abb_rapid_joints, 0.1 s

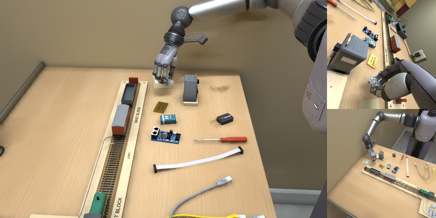R joints 107 90 58 96 -57 -55 -66, 424 -352 49, 0 0 -100, 55 83 0, 13, tips 13 24 105, 18 51 105, 3 50 105, -11 48 103. Torso joints 678. Camera 406 530 581, 3 -81 -59, -100 -3 0
MoveAbsJ [107.0,90.1,57.9,95.6,-56.7,-54.8,-66.0], vmax, fine, tool0;
g_MoveTo 13.2;
Set_thumb [13.1,24.5,104.8];
Set_index [17.7,50.5,105.3];
Set_middle [2.9,50.0,104.9];
Set_ring [-11.2,47.6,102.7];
Set_torso [678.0];

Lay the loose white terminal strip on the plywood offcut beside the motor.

MoveAbsJ [107.4,96.1,58.9,101.4,-65.0,-50.4,-52.7], vmax, fine, tool0;
g_MoveTo 0.2;
Set_thumb [12.7,37.1,101.4];
Set_index [17.3,42.2,102.5];
Set_middle [3.1,47.4,103.9];
Set_ring [-10.8,46.1,101.7];
